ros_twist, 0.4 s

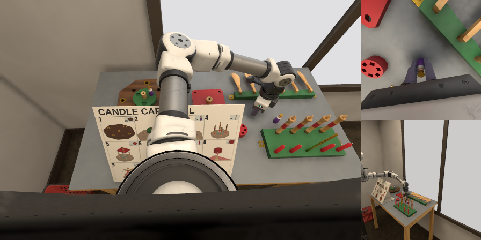R 637 -343 23, 1 1 -100, 81 -59 0, 18. Base. Head -2 60. Camera 237 -2 658, 50 -2 -87, -3 -100 0

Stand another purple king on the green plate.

twist: {linear: {x: 0.019, y: 0.153, z: 0.059}, angular: {x: 0.00, y: 0.00, z: 0.00}}
gripper: {position: 0.000}
cmd_vel: {linear: {x: 0.000, y: 0.000}, angular: {z: 0.000}}
head: {pan: 0.00, tilt: 0.00}
